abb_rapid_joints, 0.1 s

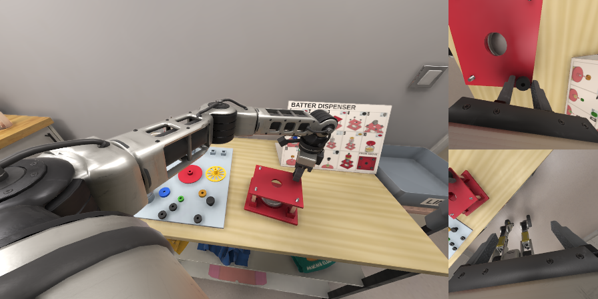R joints 116 48 -93 115 -67 97 -112, 365 -172 330, 0 0 -100, 0 -100 0, 110. L joints 82 12 -90 56 -96 84 146, 560 76 120, 0 0 -100, 98 19 0, 34. Torso joints 469. Base. Head 39 39. Camera 107 54 533, 60 49 -63, 63 -78 0
T_ROB_R: MoveAbsJ [116.1,48.1,-93.3,115.4,-67.3,96.9,-111.8], vmax, fine, tool0;
T_ROB_R: g_MoveTo 110.0;
T_ROB_L: MoveAbsJ [81.6,11.8,-89.6,56.2,-96.1,84.1,145.7], vmax, fine, tool0;
T_ROB_L: g_MoveTo 34.1;
Set_torso [468.9];
Set_base [0.0,0.0,0.0];
Set_head [38.8,39.1];

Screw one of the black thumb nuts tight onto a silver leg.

T_ROB_L: MoveAbsJ [81.3,11.8,-89.1,56.2,-96.7,84.4,166.2], vmax, fine, tool0;
